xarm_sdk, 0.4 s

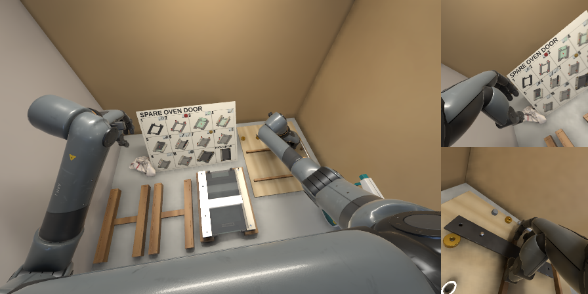R 579 -423 2, -1 0 -100, -12 -99 0, 25, tips 17 17 108, 27 75 109, 6 44 75, -13 40 67. L 499 241 294, 0 0 -100, -100 1 0, 35, tips 17 -21 123, 26 -72 125, 6 -73 125, -13 -40 66. Base. Camera 121 -10 721, 57 -8 -82, -14 -99 0
right.set_servo_cartesian([579.3, -422.5, 1.7, 179.7, 0.4, -6.8])
right.set_gripper_position(226)
right.move_thumb(17.5, 17.4, 107.5)
right.move_index(26.5, 74.8, 109.2)
right.move_middle(5.6, 44.0, 75.0)
right.move_ring(-13.1, 40.2, 66.9)
left.set_servo_cartesian([498.8, 241.5, 294.1, -179.8, 0.0, -90.3])
left.set_gripper_position(308)
left.move_thumb(16.7, -21.1, 123.3)
left.move_index(25.8, -72.2, 124.8)
left.move_middle(5.6, -72.7, 124.5)
left.move_ring(-13.1, -40.1, 66.3)
base.move(0.0, 0.0, 0.0)

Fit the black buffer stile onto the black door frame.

right.set_servo_cartesian([579.8, -422.2, -1.9, 179.7, 0.3, -6.8])
right.set_gripper_position(232)
right.move_thumb(17.4, 17.4, 107.4)
right.move_index(26.4, 75.0, 109.2)
right.move_middle(5.6, 44.1, 75.0)
right.move_ring(-13.1, 40.2, 67.0)
left.move_thumb(16.6, -21.2, 123.3)
left.move_index(25.9, -73.1, 124.2)
left.move_middle(5.6, -73.2, 124.3)
left.move_ring(-13.2, -40.0, 66.3)
